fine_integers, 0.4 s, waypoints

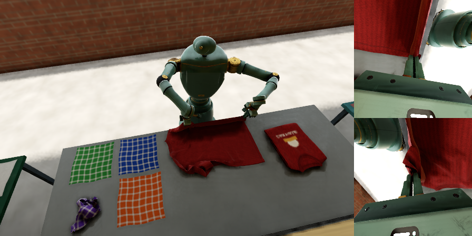R 570 -140 937, -28 -9 -96, 93 21 -29, 5. L 463 323 884, -11 -18 -98, -96 -23 15, 3. Base. Camera 1335 -115 1955, -62 -7 -78, -6 100 -4
57027,-13961,93730,-18442,-23056,3668,478,46279,32339,88443,23074,-18029,329,256,0,0,0

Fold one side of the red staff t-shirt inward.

55000,-15271,93696,-18688,-22818,3627,606,45451,31248,88412,22823,-18326,284,505,1384,-155,233
